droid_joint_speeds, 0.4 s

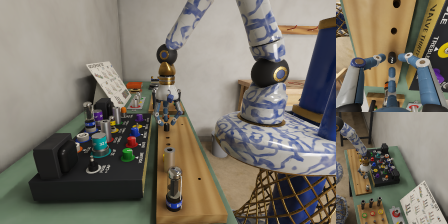R joints -4 20 -16 128 9 34 7, 406 -57 66, -1 0 -100, 91 -42 -1, 33, tips 0 -25 146, 21 12 147, -21 12 146. Torso joints 554. Base. Camera 435 577 318, -5 -95 -32, -100 5 1

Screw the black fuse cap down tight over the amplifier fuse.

[0.02, 0.07, 0.03, 0.01, 0.04, -0.09, -0.03, 0.76, 0.000, 0.000, 0.000, 0.000, 0.000, 0.000, 0.000, 0.000, 0.000, 0.000, 0.000, 0.000, 0.000]
